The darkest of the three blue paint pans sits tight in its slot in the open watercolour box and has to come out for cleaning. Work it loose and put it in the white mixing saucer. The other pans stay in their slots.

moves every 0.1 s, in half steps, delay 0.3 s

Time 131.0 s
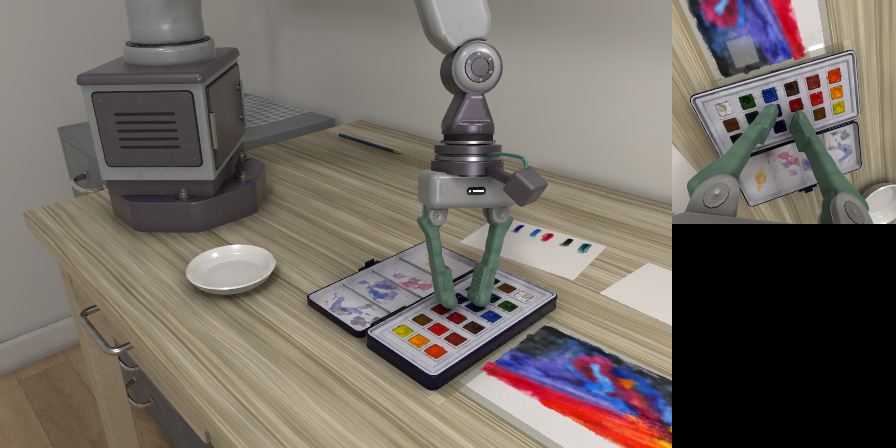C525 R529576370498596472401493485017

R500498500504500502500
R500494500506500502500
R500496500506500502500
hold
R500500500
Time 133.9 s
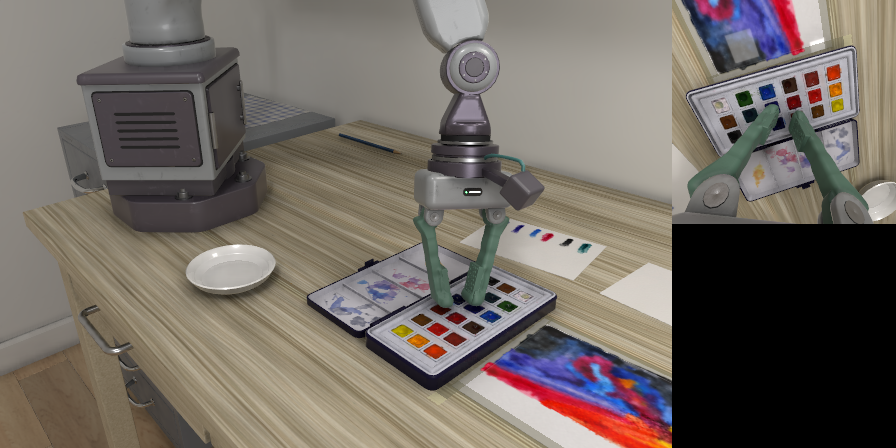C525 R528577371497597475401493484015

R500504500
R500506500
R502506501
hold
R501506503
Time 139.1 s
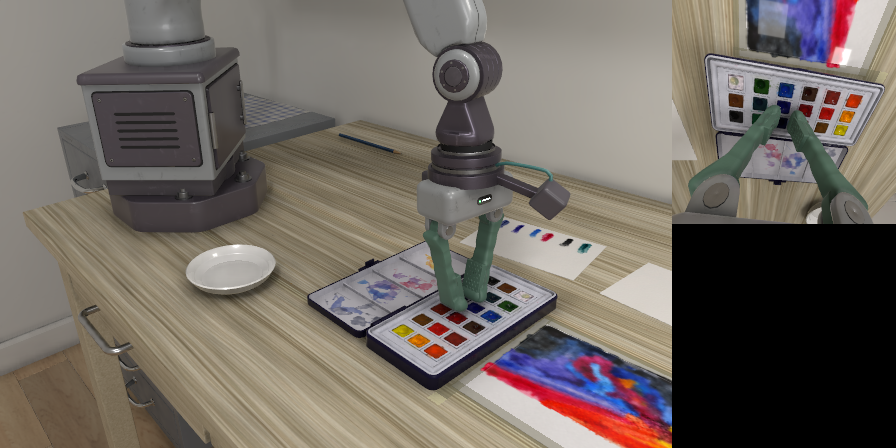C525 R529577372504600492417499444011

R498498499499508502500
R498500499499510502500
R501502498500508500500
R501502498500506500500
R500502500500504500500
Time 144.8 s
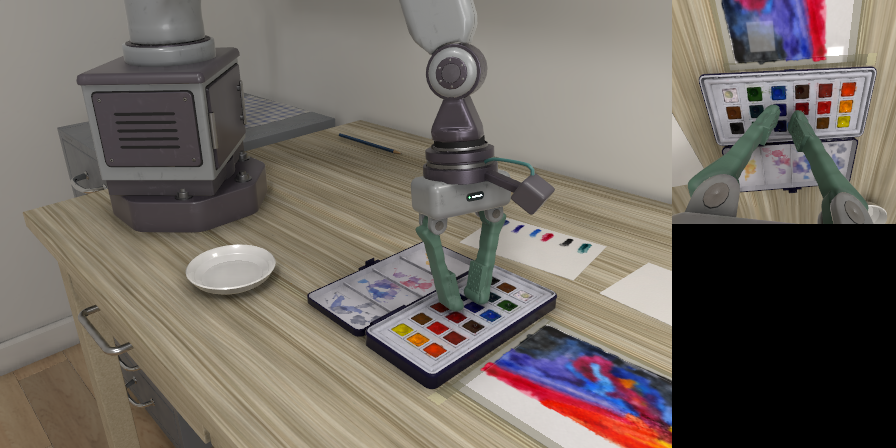C525 R529577371506598484407500464014

R497508503500502496500
R497504501499504491500
R500502500499504491500
R501500498501504492500
R501500498500502494500
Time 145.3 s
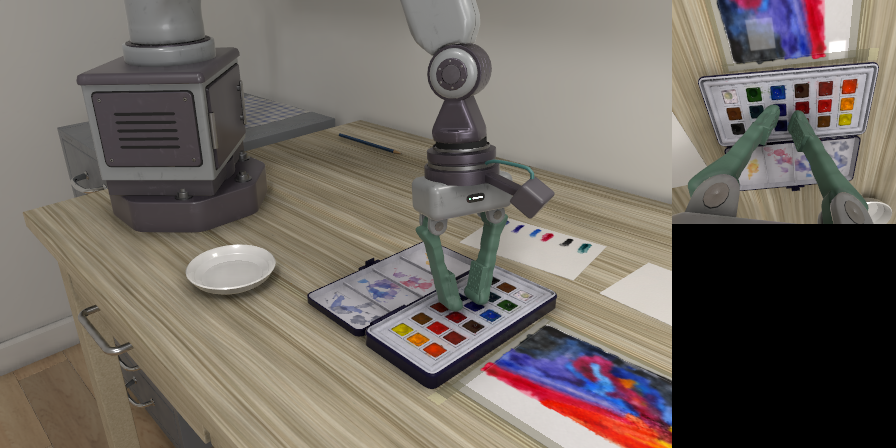C525 R529577372508599485406502467014

hold
R500502500
hold
R500502500500500500503
R500500500
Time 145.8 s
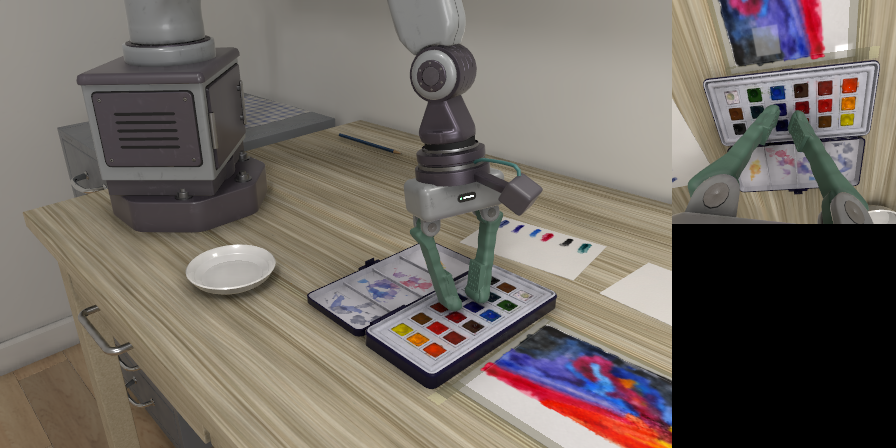C525 R529577371512598485405507469014

R500498500
R500498500501494503500
R500498500502486505500
R500498500
hold
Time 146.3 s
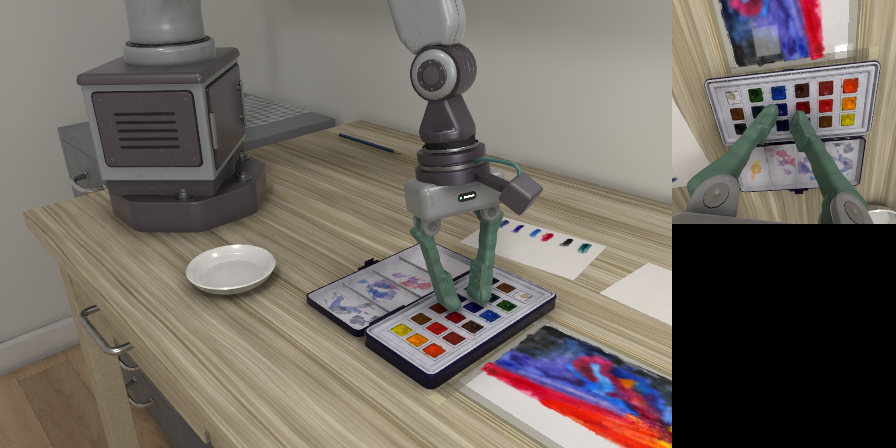C525 R530577371512598485405507469017

hold
R500500500502488505495
R500500500503478510500
R502502501502474512500
R502502501502476512500
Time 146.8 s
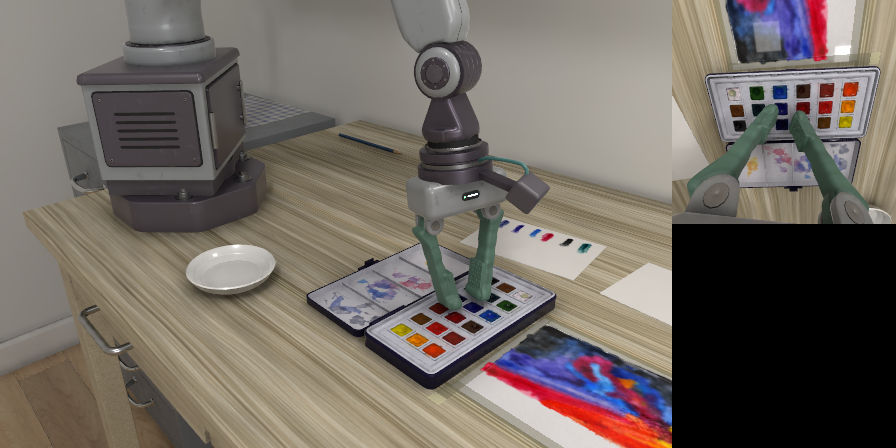C525 R529576371510599487407505463017

R500502500501486507500
hold
hold
hold
hold
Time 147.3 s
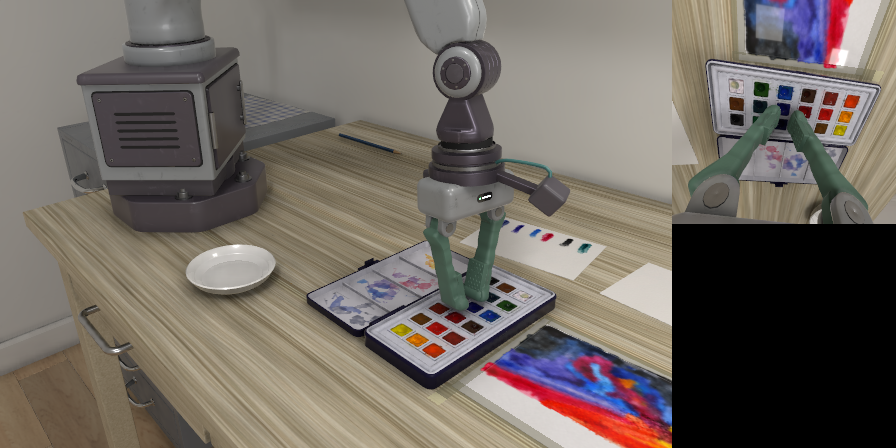C525 R530577371504599490416498446012

R500502500498496499500
R500502500498492499500
R500502500
hold
R500502500
R500504500
hold
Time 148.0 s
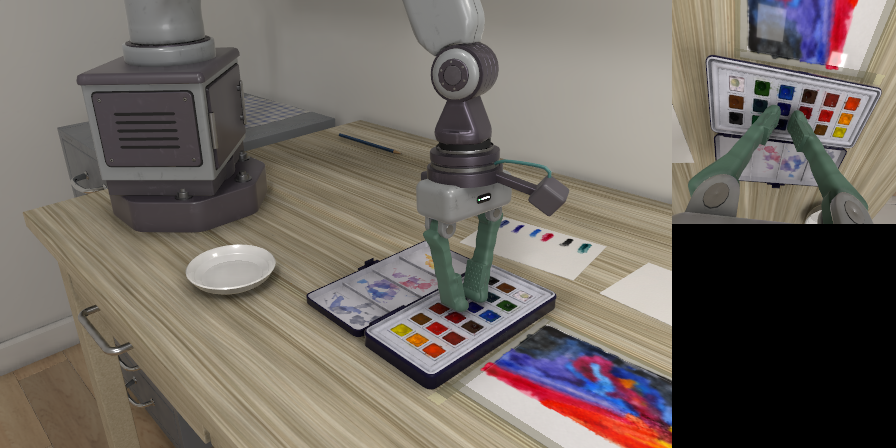C525 R530577372505599489418498443012

R499504502
R499506502
R497506501502504501500
R497508503503514499500
R495508502501522498500
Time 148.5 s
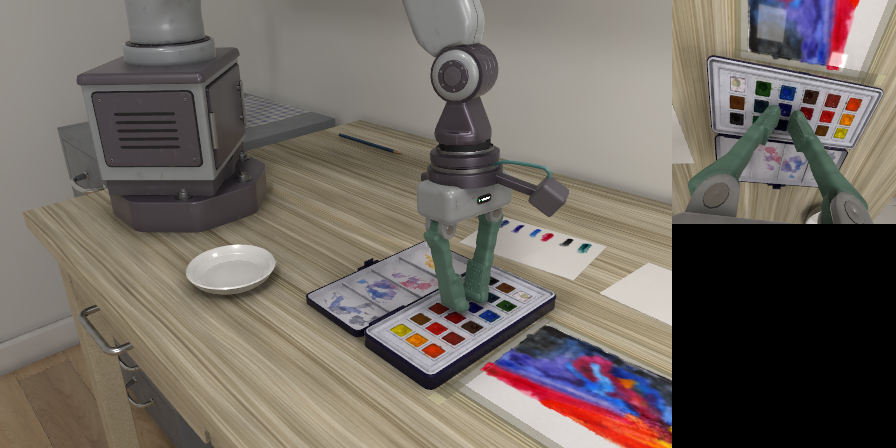C525 R530577372505599489417498444012

R494508504501524498500
R494508504503522499500
R496510505502514501500
hold
hold
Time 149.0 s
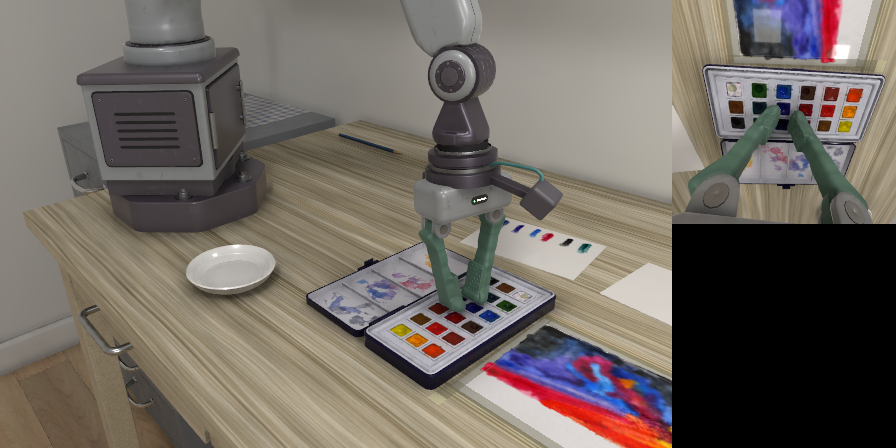C525 R529577372506599490409501458013

R497506503
R499502502
R500502500500496500500
R500502500500494500500
R498502499500494500500
R498502499500494500500
R497502501500494500500
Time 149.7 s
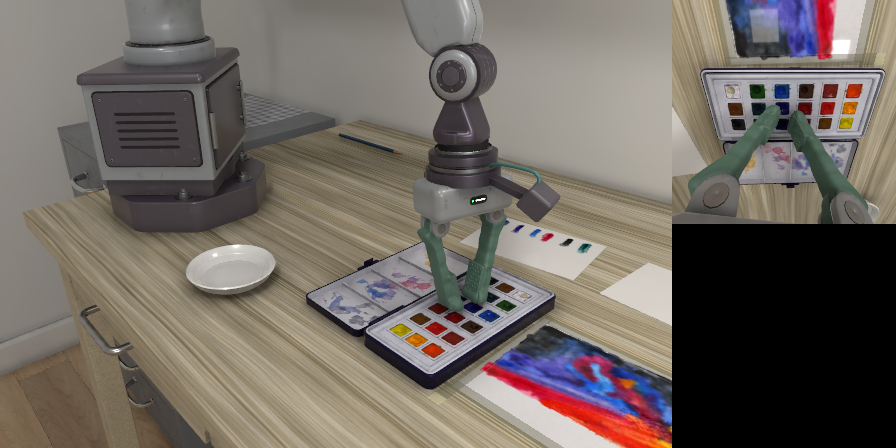C525 R529577372505599490409500459012

R497502501500494500500
hold
hold
R498500499
hold
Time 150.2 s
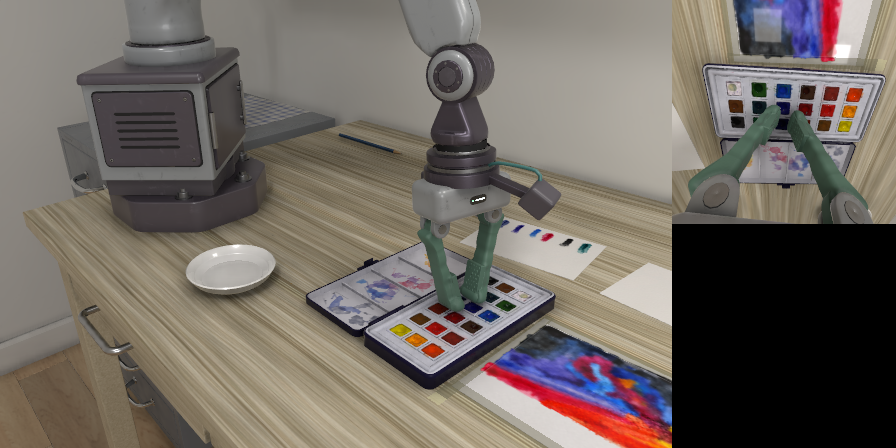C525 R529577372506599490411501454012

R498498499499500502500
hold
R500498500497500501500
R500498500496500500500
R500498500494498500500
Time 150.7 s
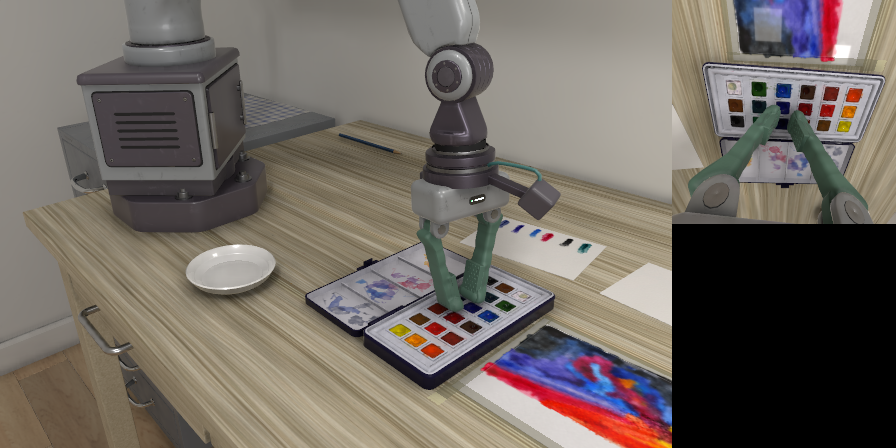C525 R529577372505599490412500453012

R500498500494498500500
hold
hold
hold
R496500498499508502500
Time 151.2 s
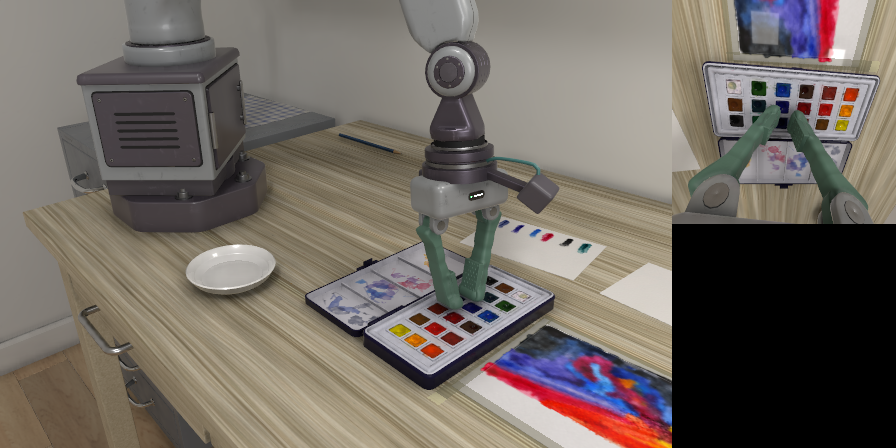C525 R529577372505599486412498453012

R495500496501514503500
R499502497501512503500
hold
hold
hold
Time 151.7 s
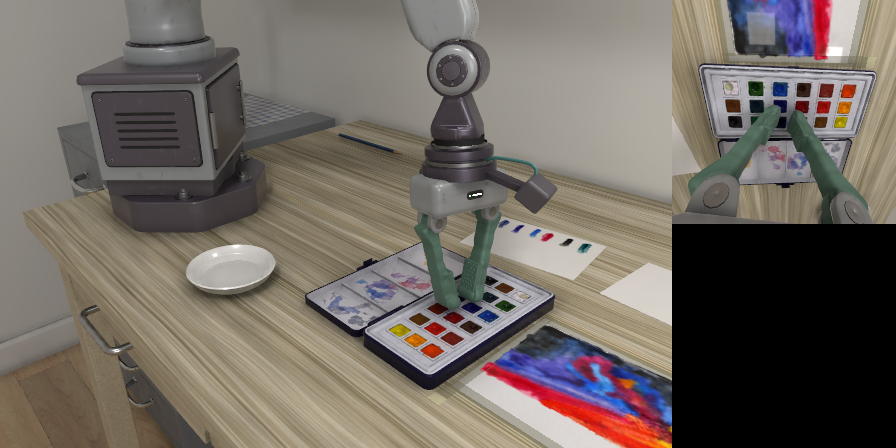C525 R528577371503599486409497458012

hold
R500498500495506496503
R501496498490512494500
R501498498487514495500
R500500500489512495500
R500500500493508497500
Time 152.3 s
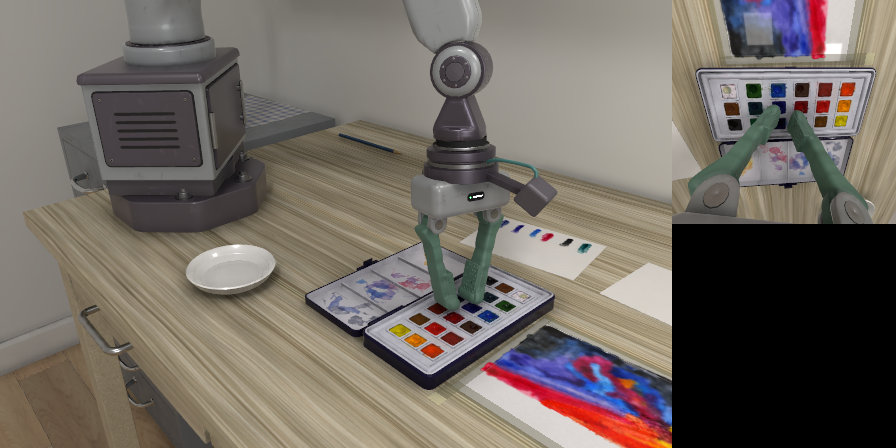C525 R528577371504598483407497462015

hold
hold
R500502500
hold
R500502500
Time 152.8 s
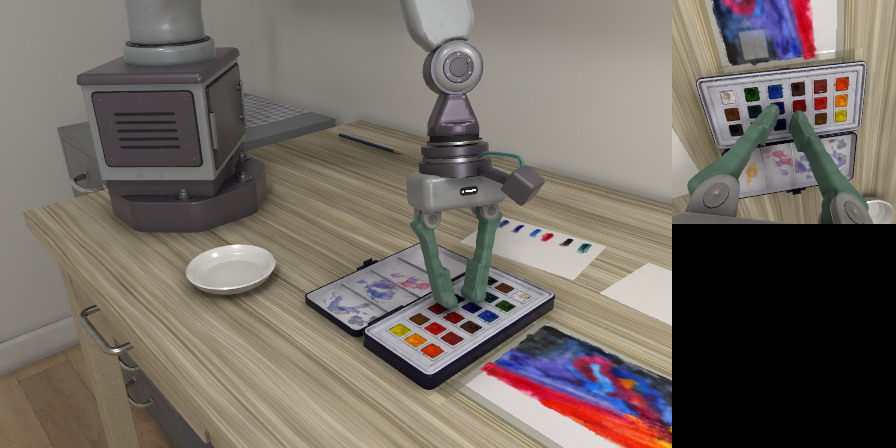C525 R528576371505597476405497469015

hold
R500502500
R499504502
hold
R499504502
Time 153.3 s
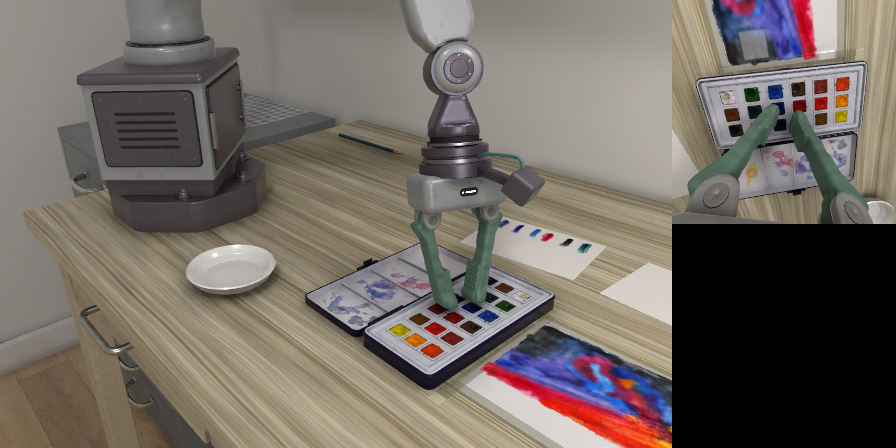C525 R528577371505597476405497469015

hold
hold
R497506501504500500500
R497508501509502499500
R497508501510504497500
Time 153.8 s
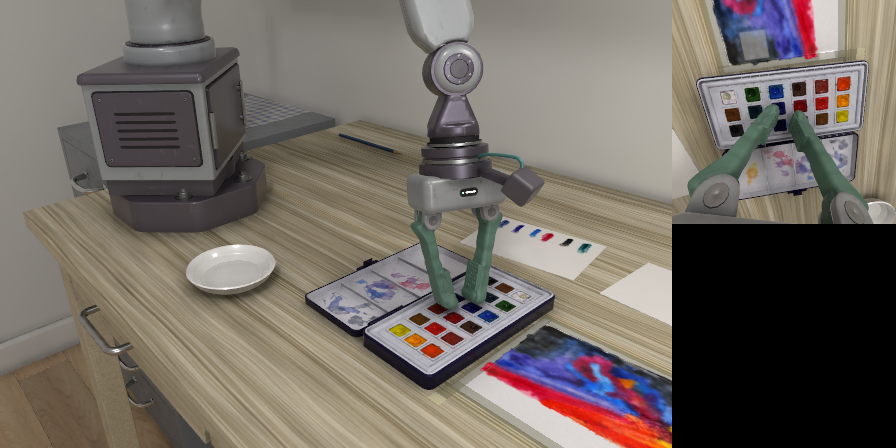C525 R528577371505597476405497469015

R497508501510504497500
R497510501512504498500
R498510504512504498500
R498508504507498494500
R498506504500494489500
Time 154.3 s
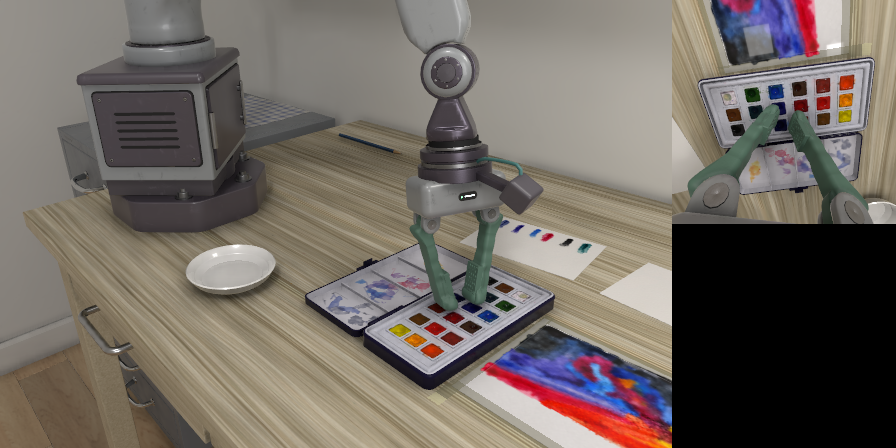C525 R529577371507598484404502472015

R500504506499492487500
R498504504498492488500
R497504501499494493500
hold
hold
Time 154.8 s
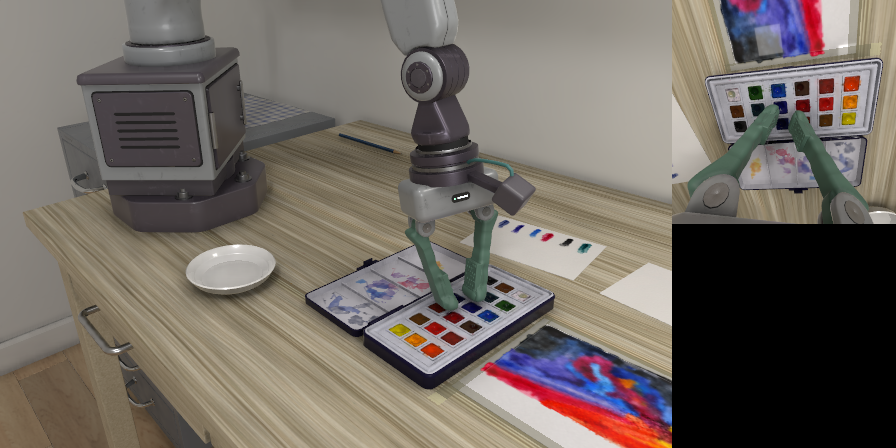C525 R529577372515598486406510468015

hold
R500502500499500502500
R498498499498500504500
R498498499498502504500
hold
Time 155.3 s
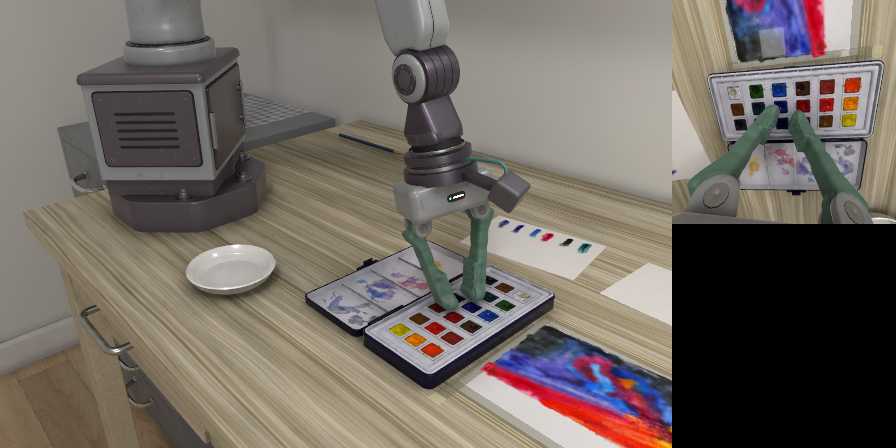C525 R529577372517597486407512466015

hold
hold
R502500501501492507497
R500498500503484514500
R500498500502480516500
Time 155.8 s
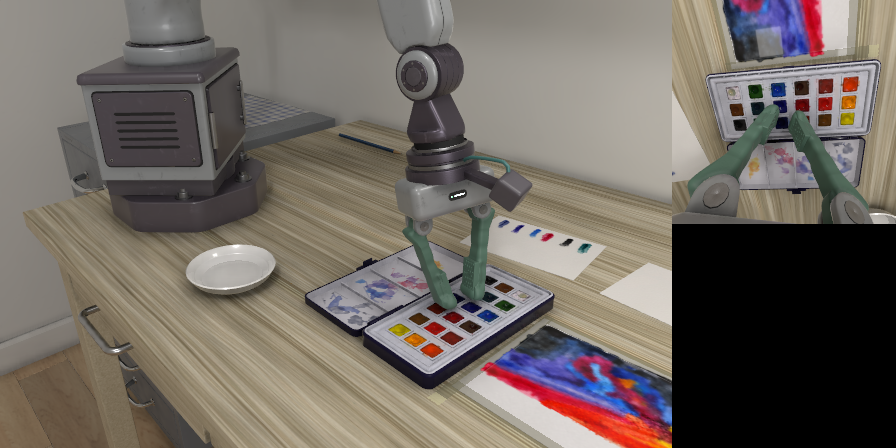C525 R528577372515598485406510467015

R500500500503480514500
R500502500502484512500
R500502500501490509500
R500502500
R500502500499498502500
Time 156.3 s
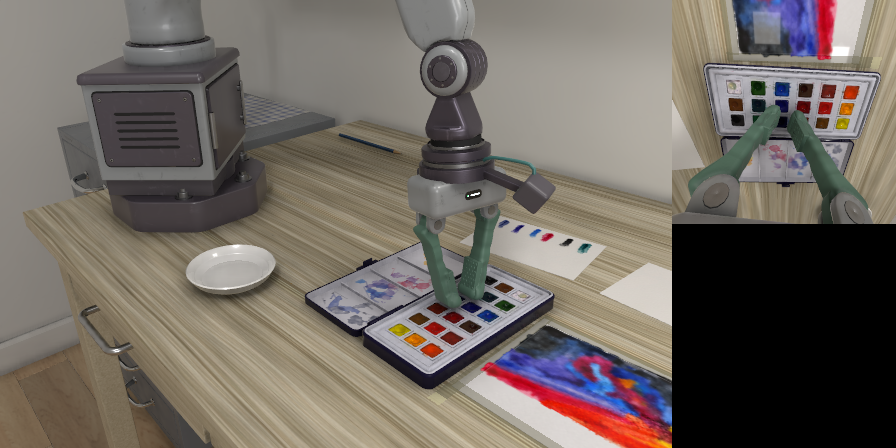C525 R528576372505599489412499452012

hold
hold
hold
hold
hold
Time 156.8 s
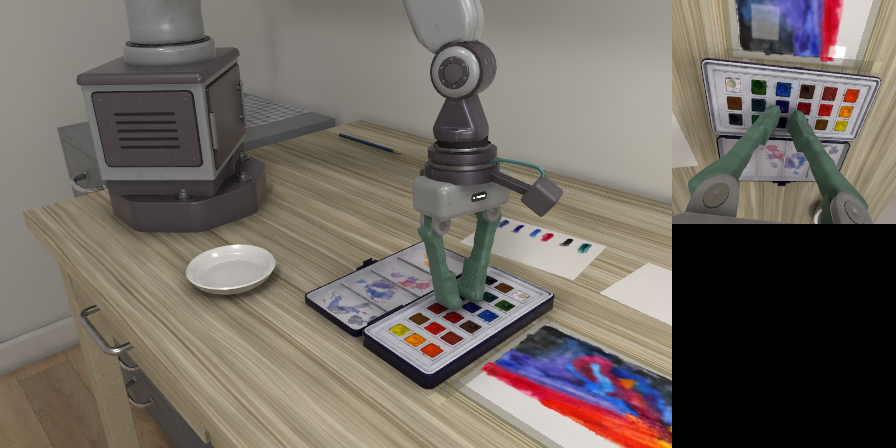C525 R528577372503599488413497451012

R500502500
hold
R500502500
R500502500
R499504502
hold
R499504502
hold
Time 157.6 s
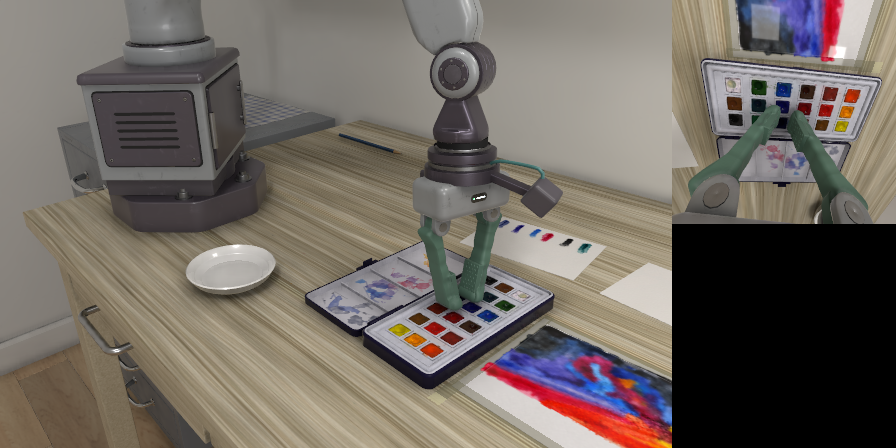C525 R529577372503599488413497451012

hold
R499506502501500498500
R499506502502500496500
R497506501503500497500
R497506501503500497500
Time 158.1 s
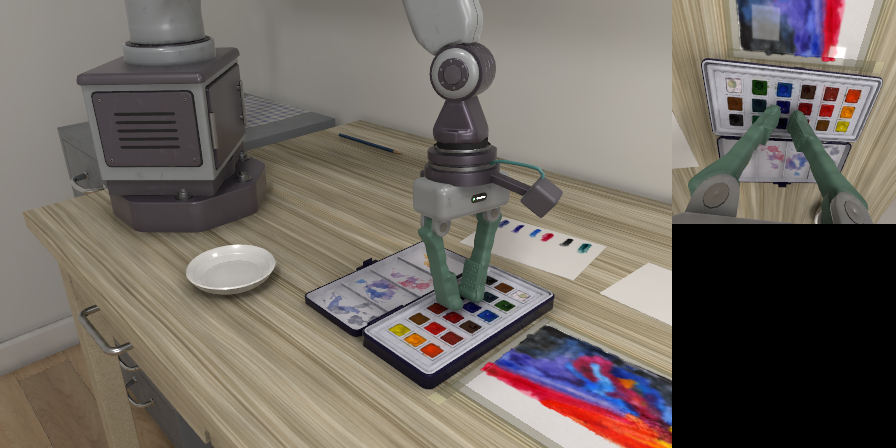C525 R529577372504599488413497451012

hold
hold
R499504502501500498500
R499506502502500496500
hold
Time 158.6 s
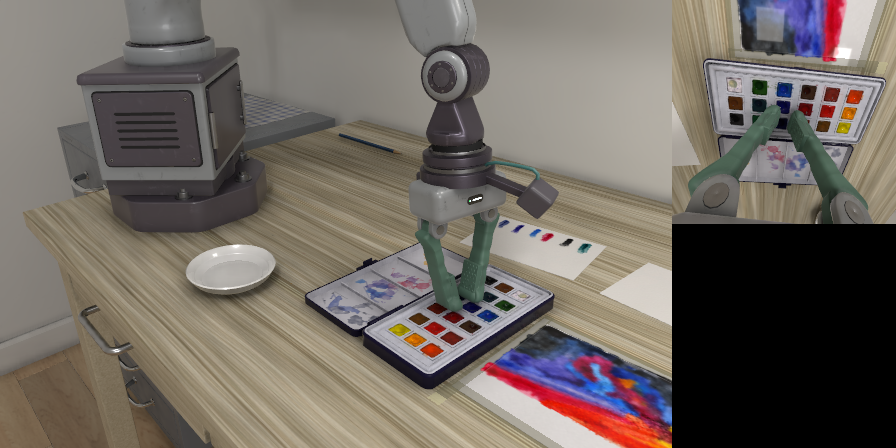C525 R529577372507599490413501450012

hold
hold
R498504504503498497500
R498504504505498493500
R499504502506498492500
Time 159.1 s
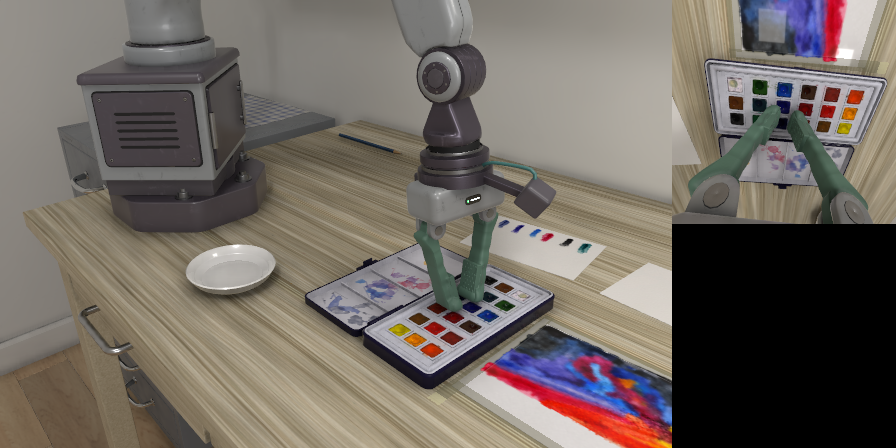C525 R529577372508599491413503450012

R499504502503500493500
R499504502502500494500
hold
hold
hold
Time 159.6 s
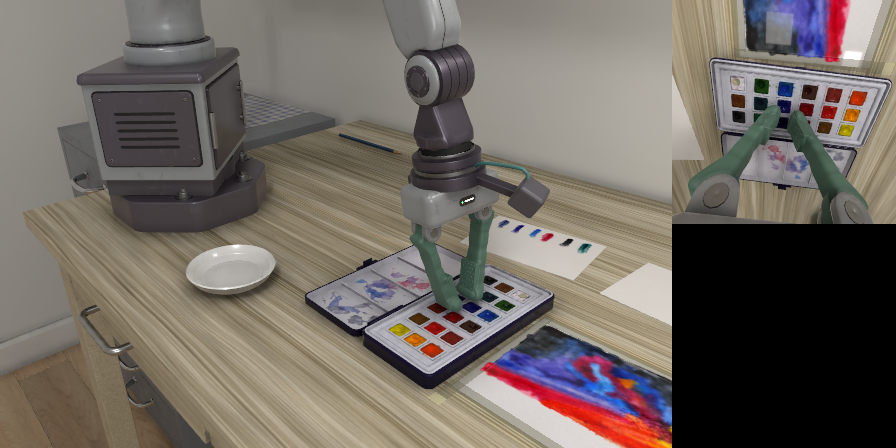C525 R529577372514599494414509450012

R500502500499500502500
R500498500498500506500
hold
hold
hold
